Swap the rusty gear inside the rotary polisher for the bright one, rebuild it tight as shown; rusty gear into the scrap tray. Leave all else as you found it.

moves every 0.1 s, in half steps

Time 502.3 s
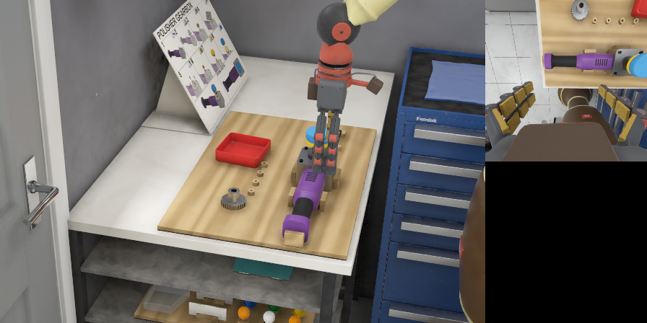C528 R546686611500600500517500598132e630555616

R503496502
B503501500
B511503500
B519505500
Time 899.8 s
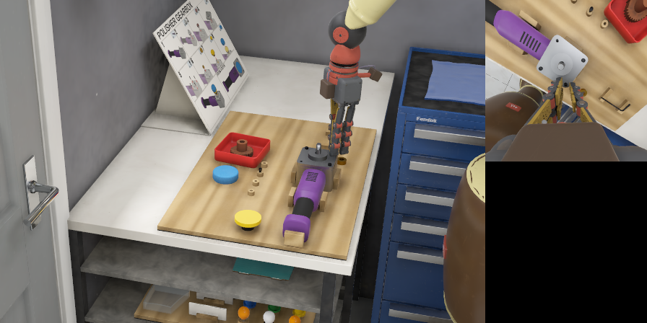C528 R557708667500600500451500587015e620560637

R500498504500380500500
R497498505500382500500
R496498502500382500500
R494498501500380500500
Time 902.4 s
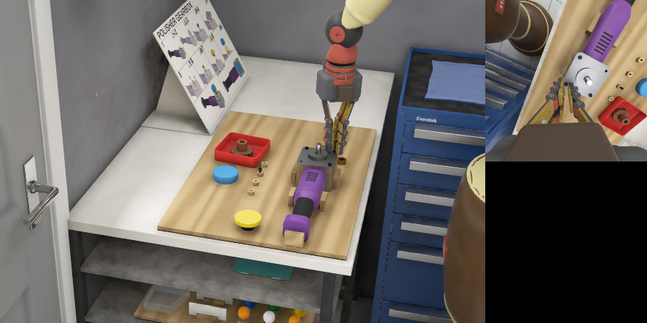C528 R556708668500600500401500484007e618561637

R507496500500620500500
R508496498500620500500
R507496497500620500500
R506496494500620500500
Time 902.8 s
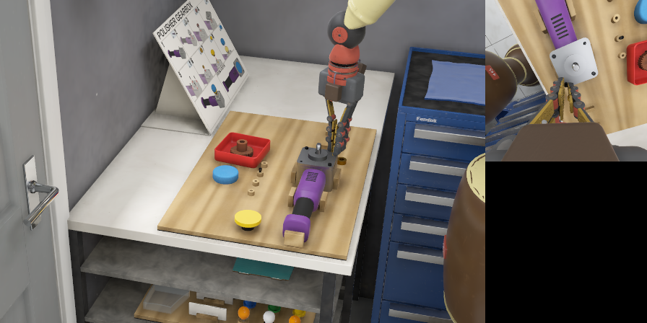C528 R557708667500600500422500563007e619561637

R506496494500620500500
R504496493500620500500
R503496492499620502500
R502496494499620502500
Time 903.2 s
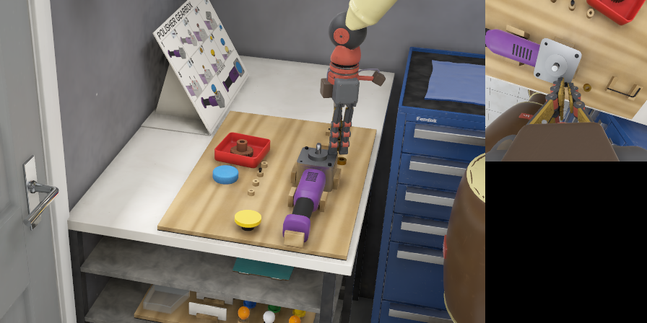C528 R558708666500600501495499600007e620560636

R500496493499620502500
R500496493499620502500
R497496493499618502500
R496496495499618502500
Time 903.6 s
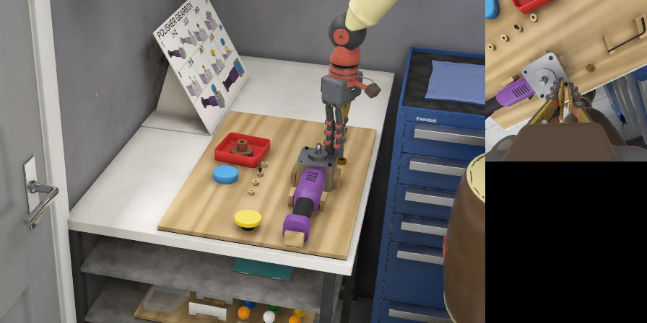C528 R557708665500600500571500571007e620560636

R496496495499598502500
R499496497499556502500
hold
hold
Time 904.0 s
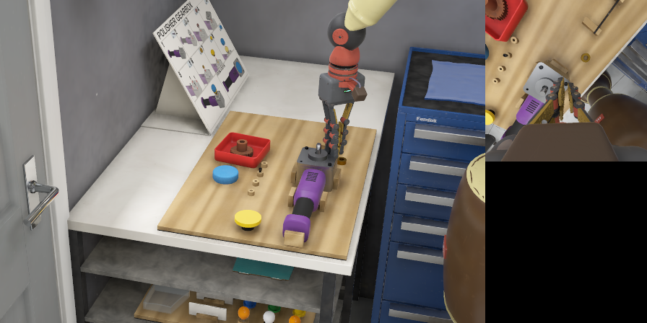C528 R557708665500600500591500542007e620560636

hold
R501496498500500500510
R501496498500500500508
hold
hold
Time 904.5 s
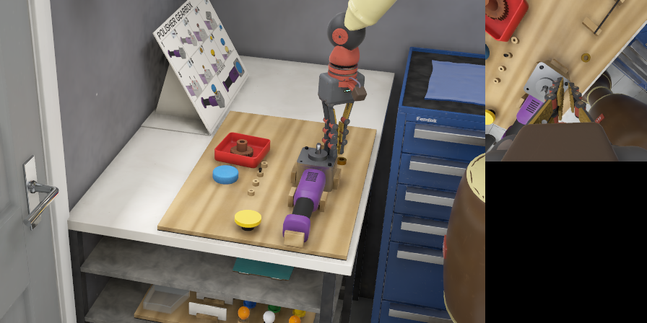C528 R556708665500600500591500542014e620560636

hold
hold
R503498502500478500500
R505498503500434500500
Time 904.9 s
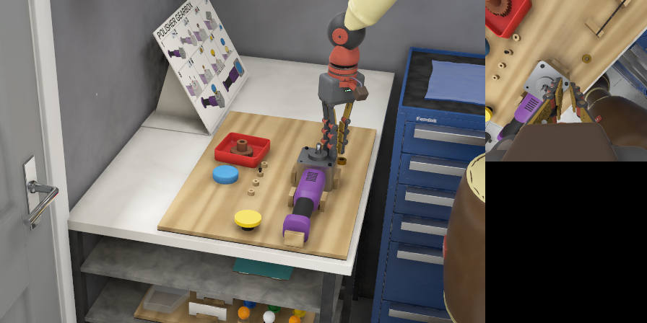C528 R556708665500600500586500551015e620560636

R507498504500398500500
R507498504500384500500
R506498506500380500500
R504498505500380500500
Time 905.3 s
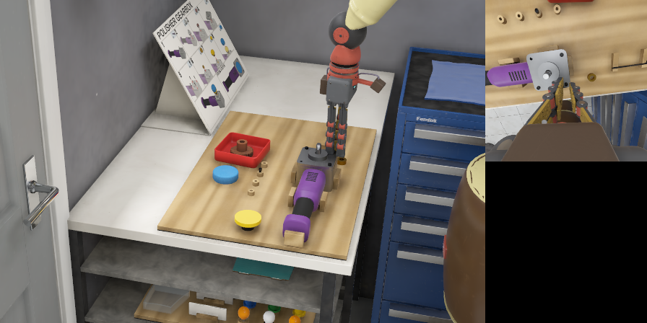C528 R557708666500600500522500598015e620560636

R503498507500380500500
R501498506502380501500
R500498507502380501500
R498498506500380500500
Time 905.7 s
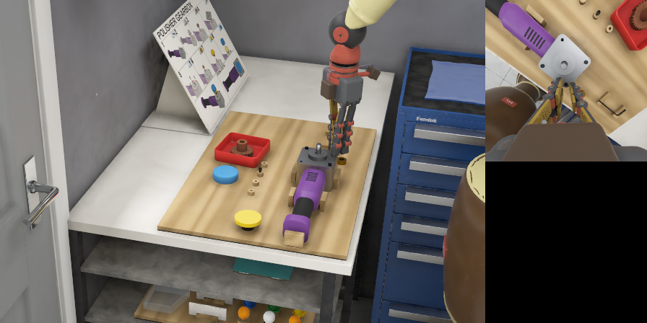C528 R557708667500600500442500582015e620561637

R497498505500380500500
R496498502500380500500
R497498501502380501500
R496498500500380500500
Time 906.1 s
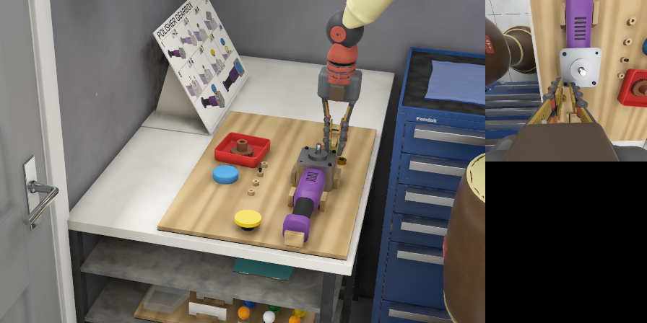C528 R556708668500600500401500511015e619561637

R497498498500380500500
R495498497500380500500
R498498496500402500500
R499498497500446500500
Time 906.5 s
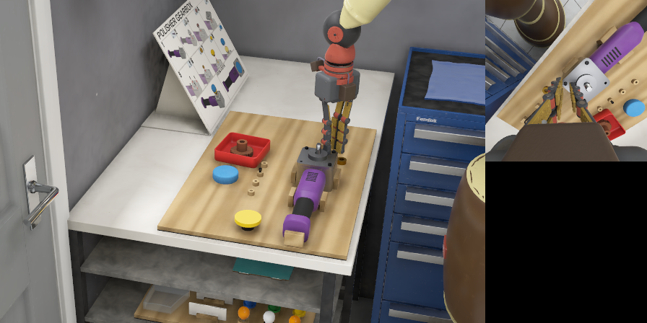C528 R555707667501600500419500441015e618561637

hold
hold
hold
R503498499499500502485
hold
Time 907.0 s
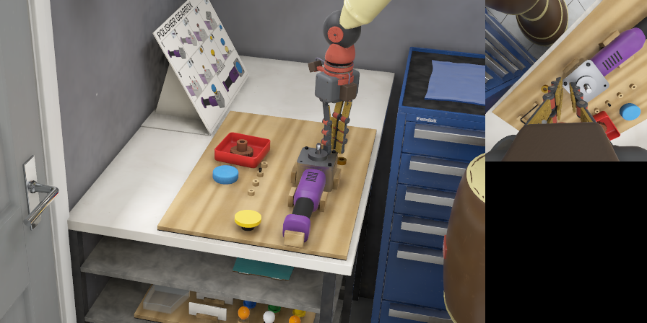C528 R555708667500600500421500439015e618561637

R503498499500500500500
hold
hold
hold
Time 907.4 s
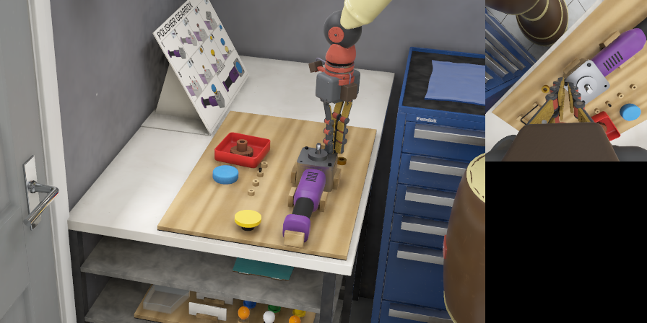C528 R555708668500600500421500439007e618561637

hold
hold
hold
hold
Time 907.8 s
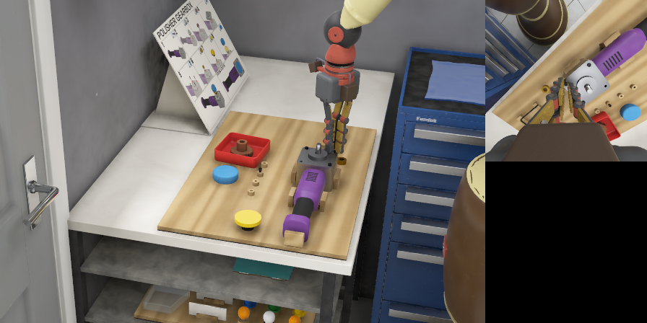C528 R555708668500600500421500439006e618561637

R502496501500522500500
R504496500500566500500
R506496502502602501500
R507496500502618501500
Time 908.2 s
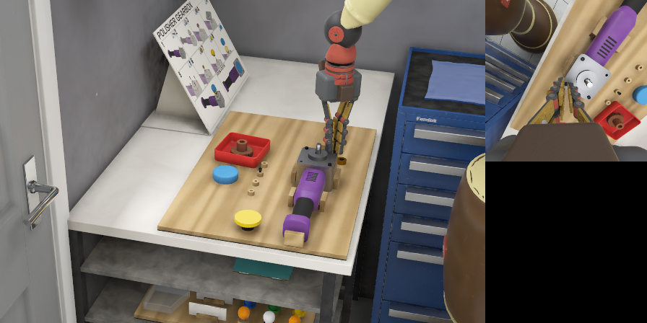C528 R556708668500600500404500474006e619561637

R507496500500620500500
R508496498500620500500
R507496497500620500500
R506496494500620500500
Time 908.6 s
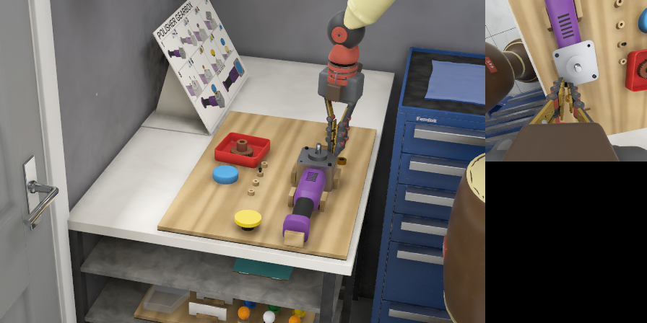C528 R557708668500600500416500554006e619561637

R506496494499618502500
R504496493499618502500
R503496492500620500500
R502496494498620499500
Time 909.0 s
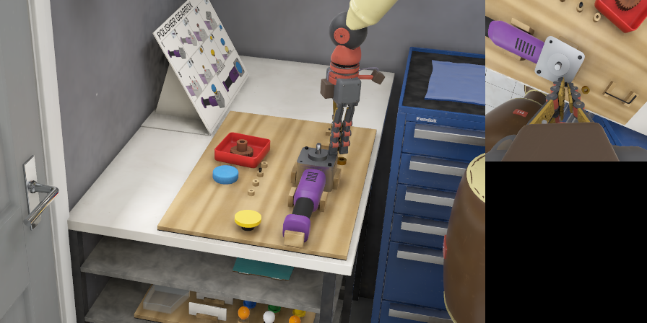C528 R558708666500600501484499599006e620561636

R500496493497620501500
R500496493499620502500
R497496493500620500500
R497496493500620500500
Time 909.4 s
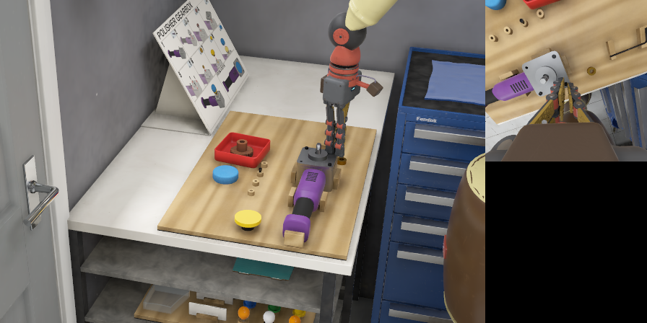C528 R557708665500600500562500578006e620561636

R496496495499600502500
R499498497499556502500
hold
R501498498
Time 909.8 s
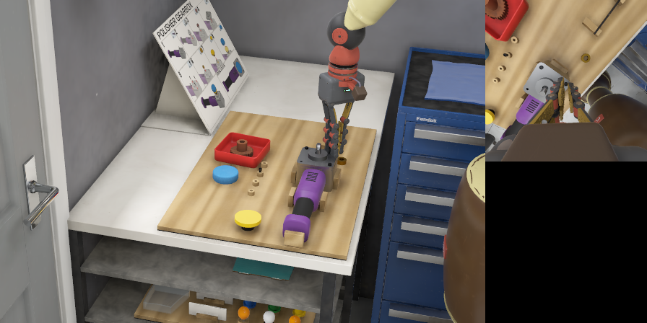C528 R557708665500600500590500543007e620561636

R501498498500500500500
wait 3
R501498498500500500510
R501498498500500500506
hold
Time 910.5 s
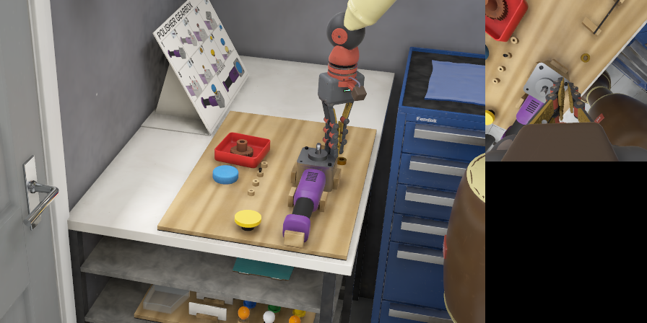C528 R556708665500600500591500542009e619561636

hold
hold
hold
R503494499
R503486499
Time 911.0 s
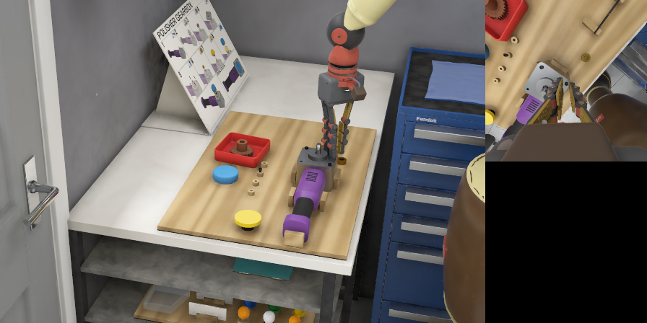C528 R556707665500600500591500542013e620561636

R498472499500496500500
R493456500500490500500
R478444500500476500500
R462440500500460500500
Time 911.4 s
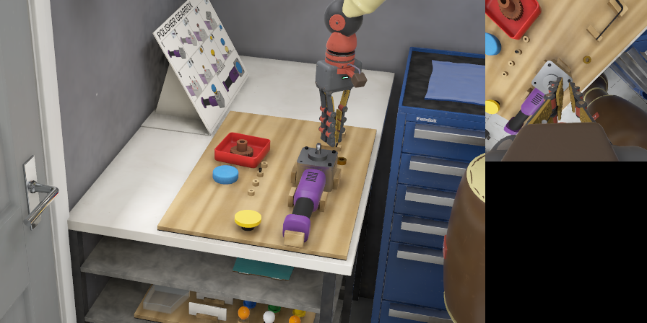C528 R553698665500600500585500552013e623558634

R443448500500440500500
R429468500500424500500
R417492500500410500500
R410514500500404500500
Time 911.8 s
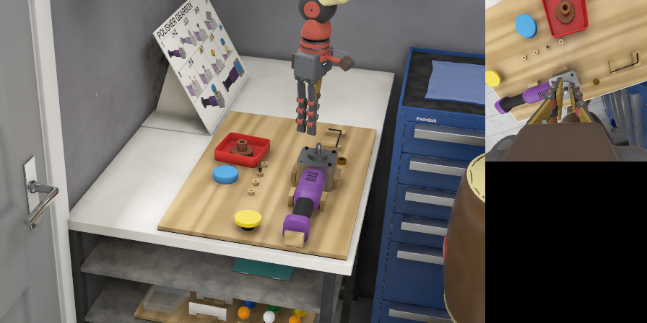C528 R538694664501600500545500589013e617560634

R408532499499402502500
R411548498499402502500
R418560498501406503500
R427568499501416503500
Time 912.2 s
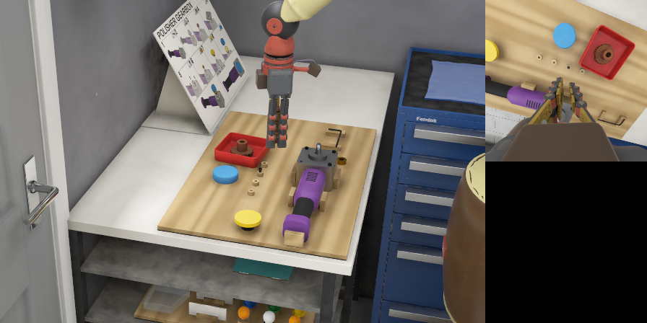C528 R520704664501600500480500598013e600569638

R442568498501434503500
R460560500501454503500
R477544499501470503500
R492526502501484503500
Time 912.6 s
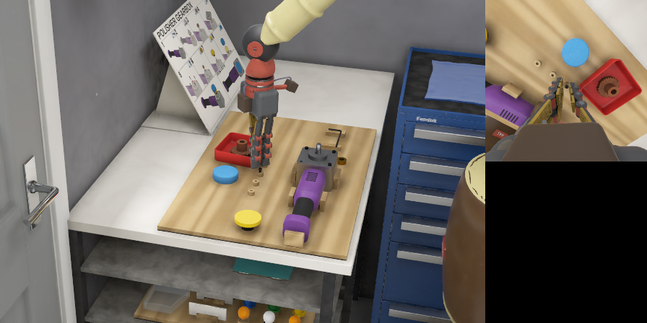C528 R512716664501600500451500587013e589579640

R499512502
R502504501
hold
hold
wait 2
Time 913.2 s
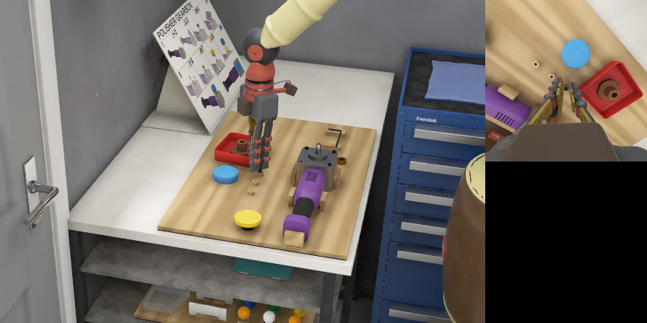C528 R511717664500600500450500587013e588580640

R504510500
R507520500
R507518500
hold
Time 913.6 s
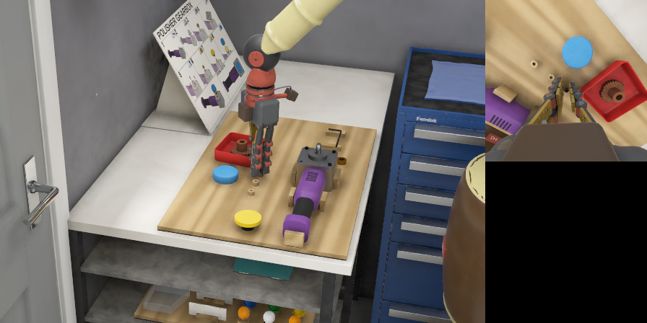C528 R512721664500600500450500587013e587581641

hold
hold
hold
R502496501500500500487
hold
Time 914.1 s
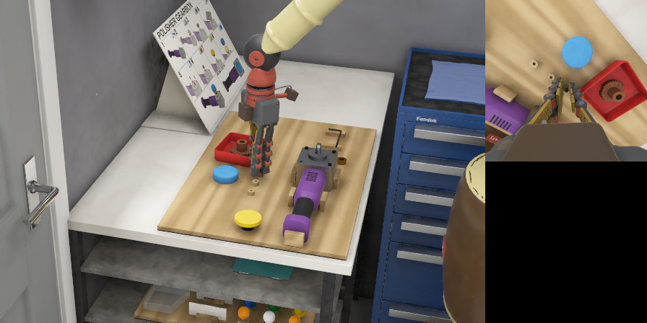C528 R512720664500600500450500587013e587581641

hold
hold
hold
hold
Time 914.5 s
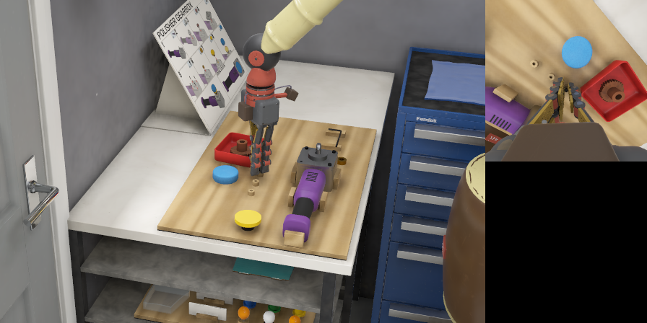C528 R512720664500600500450500587008e587581641

hold
hold
hold
hold
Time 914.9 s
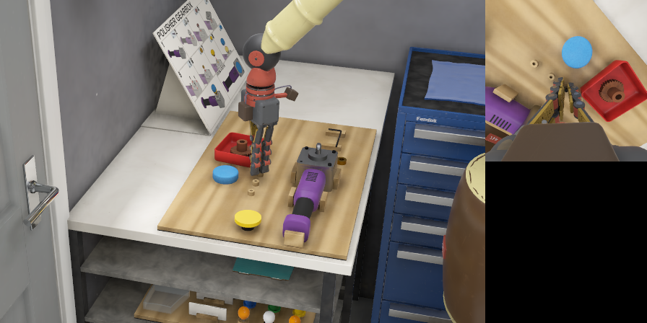C528 R512720664500600500450500587007e587581641

hold
R503492499
R503484499
R503470499499496502500
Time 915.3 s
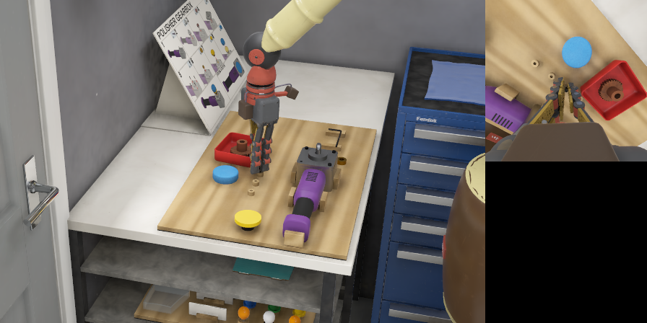C528 R512719664500600500450500587007e587581641

R506460499499492502500
R515450495500478500500
R525446490501464498500
R536446485500442500500
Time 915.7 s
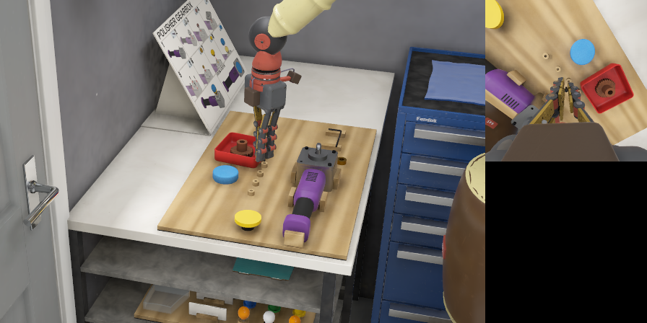C528 R515709663499600501435499576007e593575639

R546452480498424499500
R554458475498408499500
R558462473501400498500
R560468472501396498500
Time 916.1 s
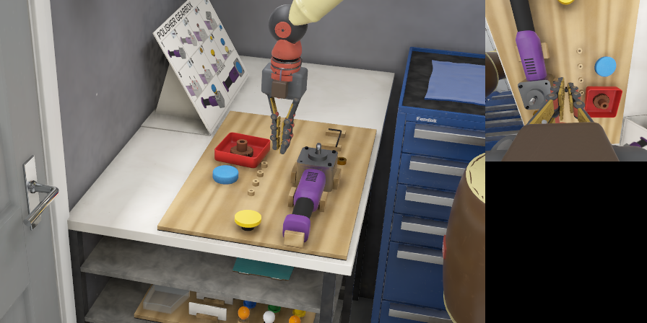C528 R526701658499600500402499520007e603567635

R558474473501400498500
R552484478498410499500
R542494482498424499500
R532502487498446499500
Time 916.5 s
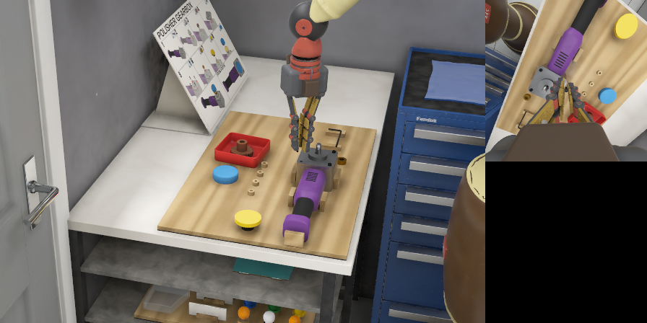C528 R536699653500600500408500462007e611562632

R521508492500466500500
R512508496500482500500
R506506499
hold
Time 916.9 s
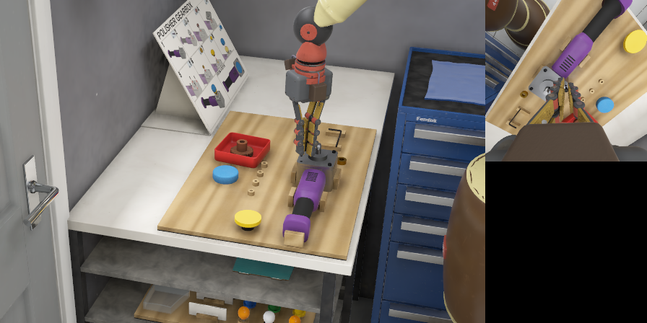C528 R537701652500600500413500452007e612562631

hold
hold
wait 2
R503508502
R503516502
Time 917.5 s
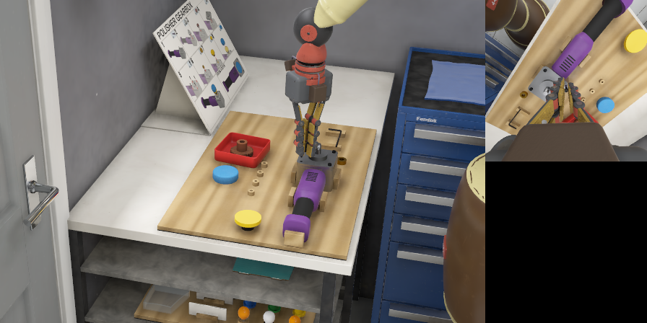C528 R538703652500600500412500452007e612562631

R503518502
R502512501
hold
Re483500504
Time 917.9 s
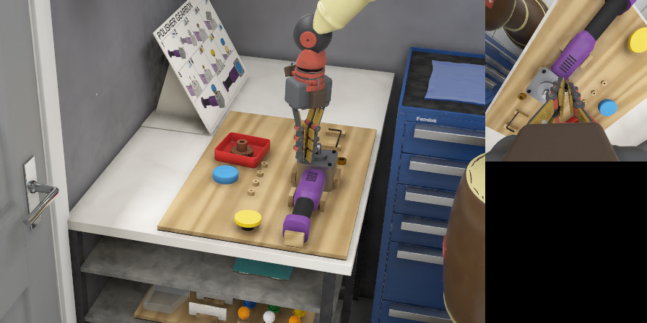C528 R537705653500600500412500452007e610564632

hold
hold
hold
R503506499
R503512499
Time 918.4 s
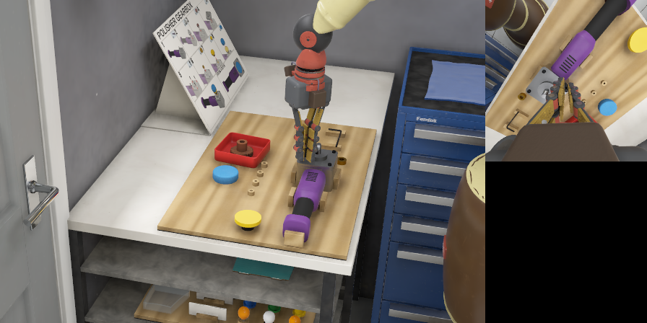C528 R537705653500600500412500452007e610563632

R504512500
R502502501
hold
hold
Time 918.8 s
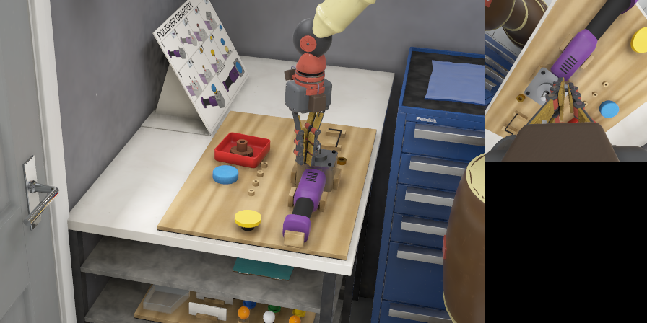C528 R538708653500600500412500452007e609564632

R503496499500480500500
R503498502500472500500
R500498500500516500500
R497498498500576500500
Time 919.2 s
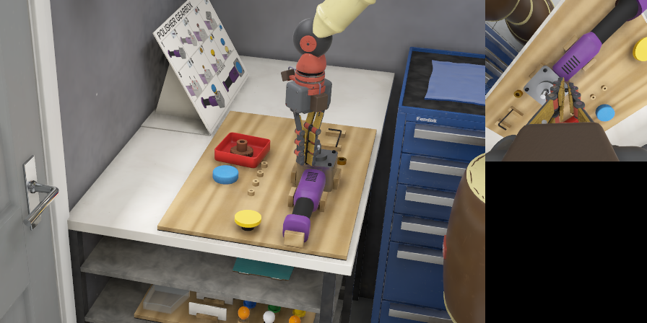C528 R538708653500600500415500448007e608564632

R494498498500612500500
R494498498500620500500
R494498501500620500500
R494498501499620502500
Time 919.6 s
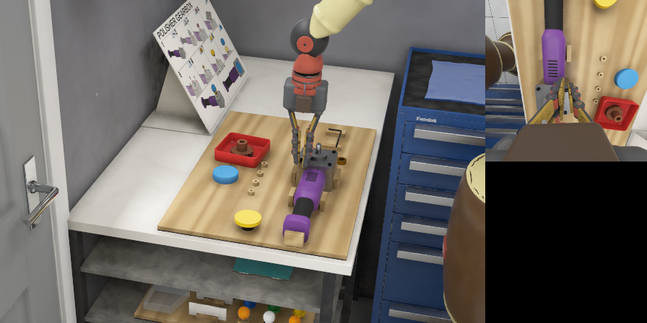C528 R536708652500600500403500525007e607565632

R495498504499620502500
R497498505500620500500
R498498506500620500500
R500498507500620500500
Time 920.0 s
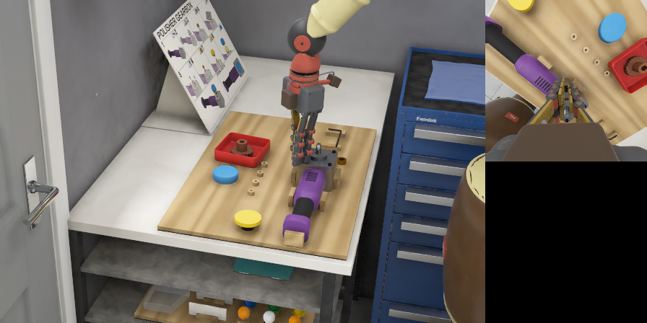C528 R535708653500600500454500589007e607565633

R500498507500620500500
R503498507500620500500
R506498506500620500500
R506498506500620500500
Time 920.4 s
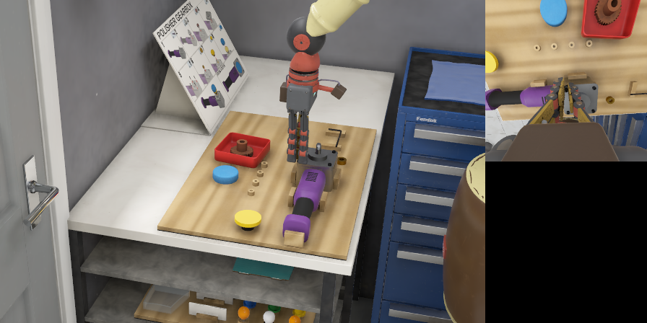C528 R535708655500600500536500593007e606565634

R507498504500620500500
R508498503500612500500
R506494502500574500500
R503492499
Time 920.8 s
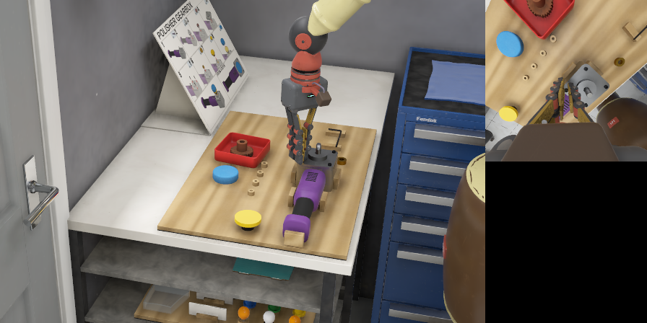C528 R536708656500600500589500546007e607565634

R501492498500506500500
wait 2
R501492498500498500510
R501492498500498500508
hold
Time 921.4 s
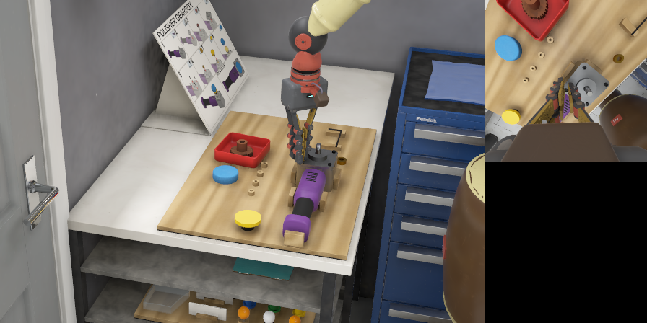C528 R536708656500600500590500544007e607565634

hold
hold
hold
R503498499500492500500
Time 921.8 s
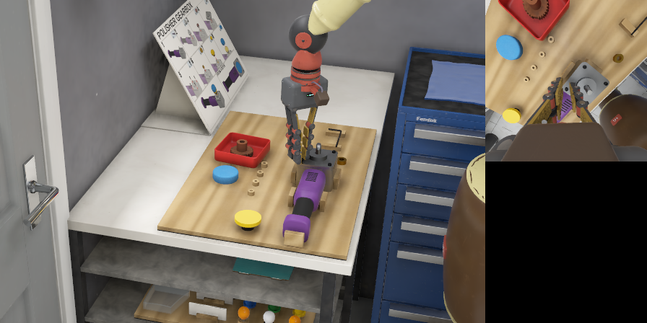C528 R536707656500600500590500544015e607565634

R501500498500454500500
R500502496500410500500
R499500494500386500500
R499498494500382500500
